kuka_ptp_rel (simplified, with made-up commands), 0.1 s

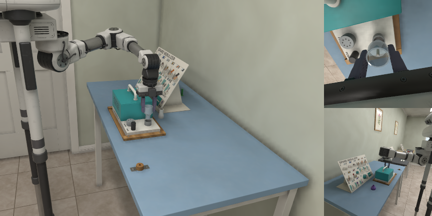R joints -27 98 92 121 84 84 7, 588 -229 949, 0 0 -100, 98 -18 0, 41. Torso joints 675. Base. Camera -15 -1252 1490, 50 76 -41, 85 -53 7

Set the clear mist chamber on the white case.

PTP_REL {A1 0.14, A2 -0.16, A3 0.28, A4 -0.24, A5 0.25, A6 -0.13, A7 0.12}
GRIP(30.9)
